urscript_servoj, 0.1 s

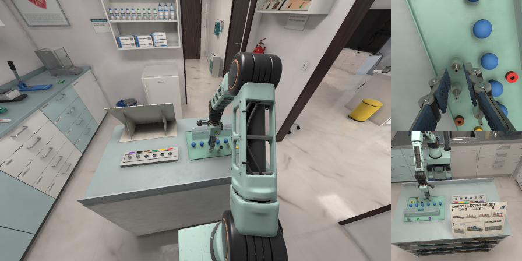R joints 12 40 7 100 -7 41 -91, 534 -65 938, 0 0 -100, 100 -2 0, 26. Torso joints 430. Base. Camera 2 122 1572, 72 -11 -68, -16 -99 0
servoj([0.2150, 0.6917, 0.1161, 1.7421, -0.1158, 0.7175, -1.5876])
rq_move(207)
set_torso([0.430])
set_base([0.000, 0.000, 0.0000])

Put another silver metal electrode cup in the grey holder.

servoj([0.1974, 0.7242, 0.0948, 1.7439, -0.1032, 0.6823, -1.5954])
